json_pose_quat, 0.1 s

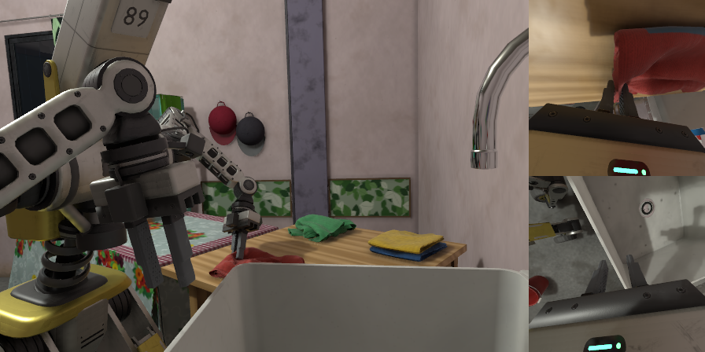R 361 -227 236, 14 10 -98, 99 1 15, 34. L 97 431 34, 10 -55 -83, 91 -28 30, 11. Base. Camera 654 -608 400, -40 91 -12, 91 40 -5
{"right": {"position": [0.361, -0.227, 0.236], "rotation": [0.016, 0.697, 0.712, 0.087], "gripper": 0.034}, "left": {"position": [0.097, 0.431, 0.034], "rotation": [0.267, 0.793, 0.535, -0.117], "gripper": 0.011}, "base": [0.000, 0.000, 0.000]}

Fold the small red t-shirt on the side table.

{"left": {"position": [0.096, 0.431, 0.034], "rotation": [0.266, 0.794, 0.535, -0.115], "gripper": 0.018}}
